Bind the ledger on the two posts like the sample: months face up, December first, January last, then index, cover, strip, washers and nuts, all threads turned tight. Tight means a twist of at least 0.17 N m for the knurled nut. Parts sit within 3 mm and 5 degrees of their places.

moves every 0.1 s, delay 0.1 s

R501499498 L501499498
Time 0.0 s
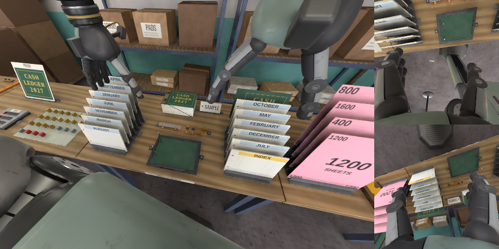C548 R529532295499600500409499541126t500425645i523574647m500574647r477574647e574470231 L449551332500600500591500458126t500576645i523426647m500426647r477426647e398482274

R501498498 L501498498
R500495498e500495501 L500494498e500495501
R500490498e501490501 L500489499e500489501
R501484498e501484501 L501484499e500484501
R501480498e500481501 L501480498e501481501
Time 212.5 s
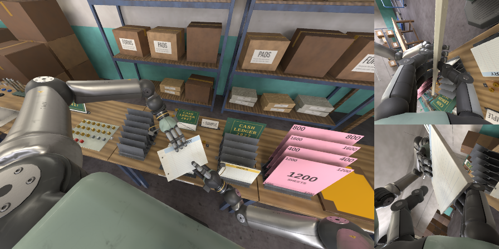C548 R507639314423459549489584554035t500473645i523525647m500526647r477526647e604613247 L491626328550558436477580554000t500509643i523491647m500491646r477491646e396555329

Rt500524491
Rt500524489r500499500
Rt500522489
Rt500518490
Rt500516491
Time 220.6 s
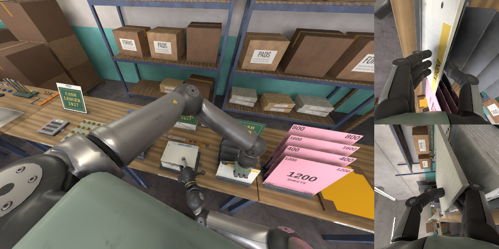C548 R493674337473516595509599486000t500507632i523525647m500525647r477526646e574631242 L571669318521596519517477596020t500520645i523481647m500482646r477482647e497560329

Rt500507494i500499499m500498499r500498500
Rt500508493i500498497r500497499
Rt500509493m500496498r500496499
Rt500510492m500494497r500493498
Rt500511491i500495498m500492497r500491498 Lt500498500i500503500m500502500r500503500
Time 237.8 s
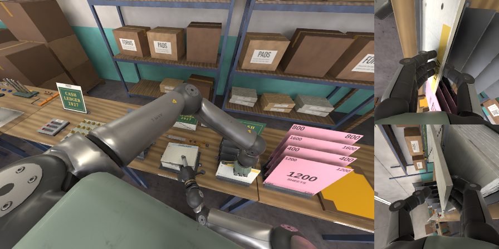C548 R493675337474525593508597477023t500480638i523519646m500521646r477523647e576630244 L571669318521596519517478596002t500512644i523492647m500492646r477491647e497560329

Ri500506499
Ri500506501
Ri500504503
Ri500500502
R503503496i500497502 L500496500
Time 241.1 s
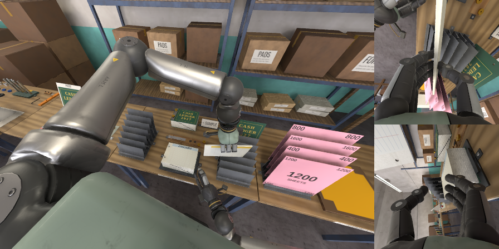C548 R517670315462508592508600495035t500473645i523526647m500525647r477526647e601623229 L544624327524597499506499600000t500509643i523491647m500491646r477491647e461534343

R498491492513489501500 L470477523482492498500
R497491492513489502500 L471478522483493498500
R498490493513488502500 L471479522483493498500t500482491
R498490493513488501500 L470483517483492497500e468503496
R498491492514489501500 L468491509483492498500
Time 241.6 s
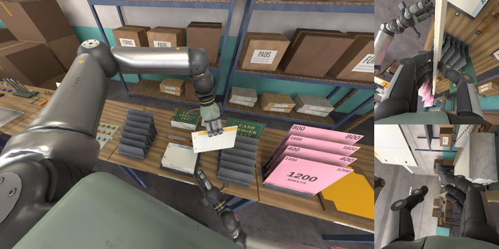C548 R515665311443485581504598520035t500473645i523526647m500525647r477526647e602622231 L529612340530591472493532595000t500509643i523491647m500491646r477491647e436536343

R497491492513489502500 L466502498483493498500
R498490492513489502500 L463511490483493497500
R498490493513489501500 L461516484483493497500
R497491493513489501500 L460518482482492498500
R498491493512489501500 L460520481482492498500
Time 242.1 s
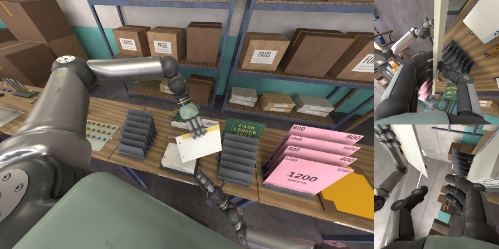C548 R514660306429467562495590543035t500473645i523526647m500525647r477526647e600622234 L509616337540577450483560578000t500509643i523491647m500491646r477491647e415545339

R499493493511491501500 L461519481483493498500
R500495496507495501500 L465517483484494498500
L470515485486494498500
L483509490492496499500t500483492i500517492m500516492r500517492
L495502495
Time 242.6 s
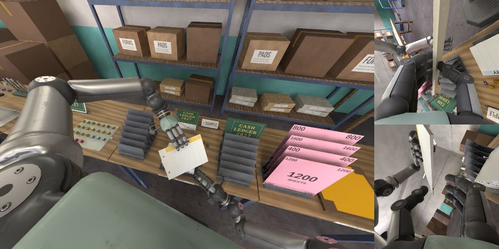C548 R514657304423459549489584553035t500473645i523526647m500525647r477526647e597624236 L491625328550558436477580555000t500509643i523491647m500491646r477491647e398555330

hold
hold
hold
hold
L500499498
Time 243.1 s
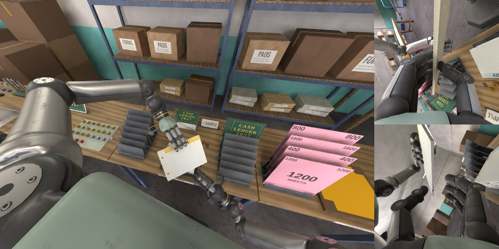C548 R513657304423459549489584553035t500473645i523526647m500525647r477526647e597624236 L490626328550558436476580555000t500509643i523492647m500491646r477492647e396556329

R501498499 L501499498
R501498499
hold
L501499498
hold
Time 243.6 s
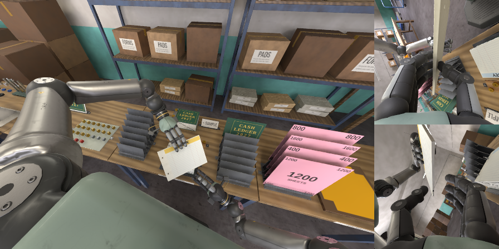C548 R514657304423459549489584553035t500473645i523526647m500525647r477526647e597623236 L491626328550558436476580555000t500509643i523492647m500491646r477492647e396556329

R498496501
R494489506502500501500 Lt500484493i500517491
R490480513503499501500
R487472519503499501500
R488470519502500501500e503487523
R492473513
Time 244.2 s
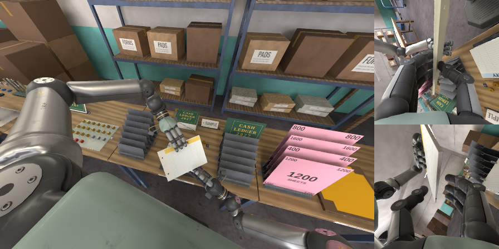C548 R509649310423456547488582556035t500473645i523526647m500525647r477526647e598621242 L491626328550558436476580555000t500509643i523492647m500492646r477492647e396556329

R497481506
R500489501
R500495498
hold
R501499499
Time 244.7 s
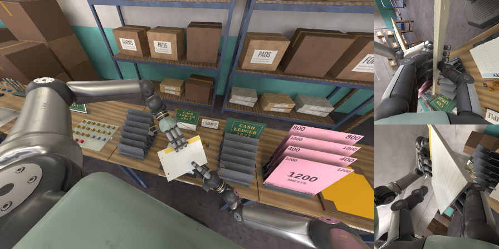C548 R507641314424456547487582556035t500473645i523526647m500525647r477526647e600616247 L491626328550558436476580555000t500509643i523492647m500492646r477492647e396556329

hold
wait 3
R501499498
hold
R501500498
hold
